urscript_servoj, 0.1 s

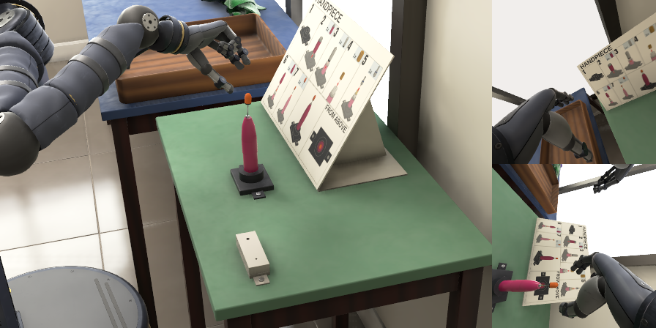R joints 113 107 -97 140 71 -48 -18, 433 -372 241, 59 -33 -74, 65 74 19, 67, tips 15 5 124, 24 86 125, 6 87 125, -10 41 65, -22 39 60. L joints 115 15 -82 97 79 -96 80, 508 -23 334, 0 0 -100, -100 0 0, 96, tips 15 12 123, 21 -106 124, 4 -106 125, -13 -107 122, -28 -104 102. Torso joints 605. Base. Camera -37 -1609 822, 31 80 -51, 92 -39 -6
servoj([1.9722, 1.8682, -1.6877, 2.4425, 1.2389, -0.8412, -0.3102]) # right
rq_move(78) # right
set_thumb([0.015, 0.005, 0.124]) # right
set_index([0.024, 0.086, 0.125]) # right
set_middle([0.006, 0.087, 0.125]) # right
set_ring([-0.010, 0.041, 0.065]) # right
set_little([-0.022, 0.039, 0.060]) # right
servoj([2.0059, 0.2657, -1.4360, 1.6894, 1.3771, -1.6721, 1.4002]) # left
rq_move(0) # left
set_thumb([0.015, 0.012, 0.123]) # left
set_index([0.021, -0.106, 0.124]) # left
set_middle([0.004, -0.106, 0.125]) # left
set_ring([-0.013, -0.107, 0.122]) # left
set_little([-0.028, -0.104, 0.102]) # left
set_torso([0.605])
set_base([0.000, 0.000, 0.0000])

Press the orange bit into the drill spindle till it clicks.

servoj([1.9775, 1.7986, -1.6642, 2.4167, 1.2083, -0.9362, -0.1205]) # right
rq_move(102) # right
set_thumb([0.015, 0.010, 0.124]) # right
set_index([0.024, 0.080, 0.125]) # right
set_middle([0.006, 0.082, 0.125]) # right
set_little([-0.021, 0.039, 0.059]) # right
set_base([0.000, 0.000, 0.0002])
